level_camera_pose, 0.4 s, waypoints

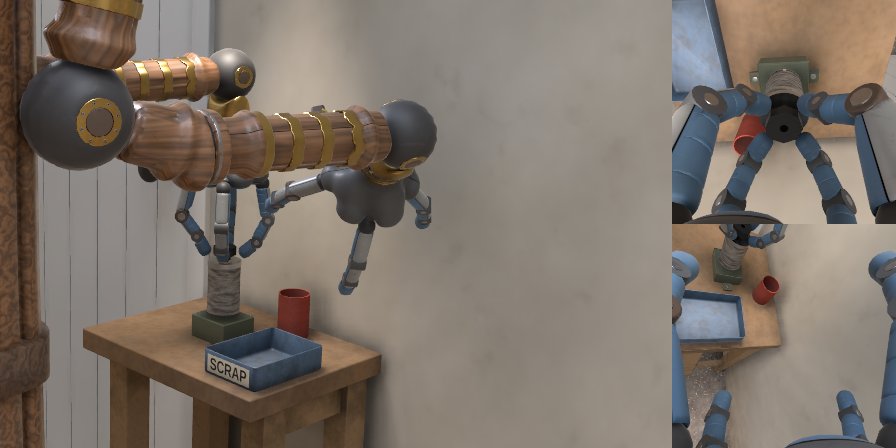R 38 372 1557, -19 55 82, 98 10 16, 195, tips 0 -110 179, 109 0 179, 0 109 179, -109 0 179. L -157 492 1776, 0 100 0, -100 0 0, 44, tips 0 32 179, 31 0 179, -1 -32 179, -32 0 179. Camera 1450, 1 24 97, 100 -5 0
R510593639481555582598510516195t500500500i500500500m500500500r500500500 L461623694500600500400500500044t500500500i500500500m500500500r500500500

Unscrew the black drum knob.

R509593639481555582598510516195 L461623694500600500428500569044t500499500i499500500
